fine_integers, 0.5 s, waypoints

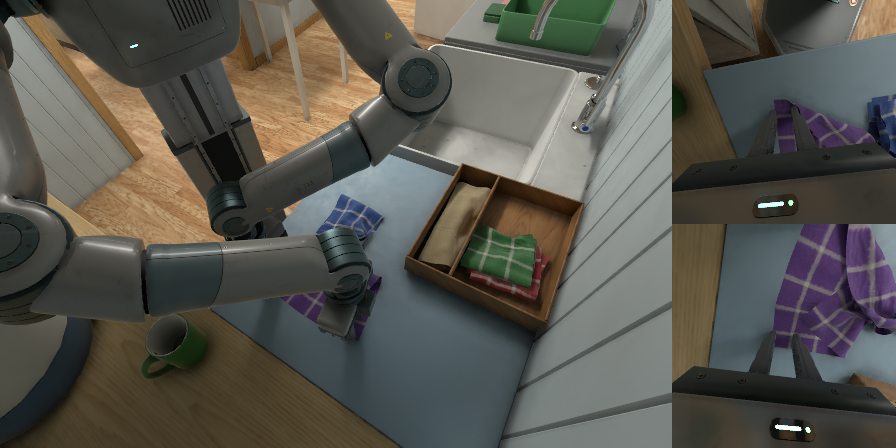R 591 18 15, 0 0 -100, -55 83 0, 30. L 413 -68 14, 1 0 -100, -37 93 0, 27. Base. Camera 802 -78 669, -54 25 -81, 55 83 -11
59142,1793,1502,-9079,30068,75,3011,41289,-6773,1378,-5837,30796,24,2671,0,0,0

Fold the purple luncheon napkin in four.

59143,1784,1152,-9003,30122,94,2413,41351,-6727,1152,-5843,30793,42,2173,1,-4,-7
